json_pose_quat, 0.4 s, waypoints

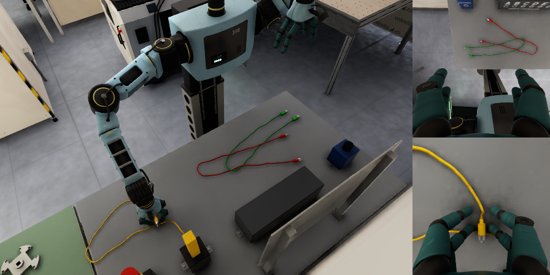R 400 -535 15, 0 0 -100, 21 98 0, 27, tips 19 -22 131, 19 21 131, -19 21 131, -19 -22 131. L 318 142 457, 0 0 -100, 0 -100 0, 112, tips 19 66 131, 19 -66 131, -19 -66 131, -19 66 131. Base. Camera 846 -512 966, -54 28 -79, 53 84 -6
{"right": {"position": [0.400, -0.535, 0.015], "rotation": [0.001, 0.107, 0.994, 0.001], "gripper": 0.027, "thumb": [0.019, -0.022, 0.131], "index": [0.019, 0.021, 0.131], "middle": [-0.019, 0.021, 0.131], "ring": [-0.019, -0.022, 0.131]}, "left": {"position": [0.318, 0.142, 0.457], "rotation": [0.000, 1.000, 0.000, -0.001], "gripper": 0.112, "thumb": [0.019, 0.066, 0.131], "index": [0.019, -0.066, 0.131], "middle": [-0.019, -0.066, 0.131], "ring": [-0.019, 0.066, 0.131]}, "base": [0.000, 0.000, 0.000]}

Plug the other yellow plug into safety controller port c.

{"right": {"position": [0.400, -0.535, 0.012], "rotation": [-0.001, 0.107, 0.994, 0.002], "gripper": 0.018, "thumb": [0.019, -0.018, 0.131], "index": [0.019, 0.016, 0.131], "middle": [-0.019, 0.016, 0.131], "ring": [-0.019, -0.017, 0.131]}, "left": {"position": [0.318, 0.141, 0.457]}}
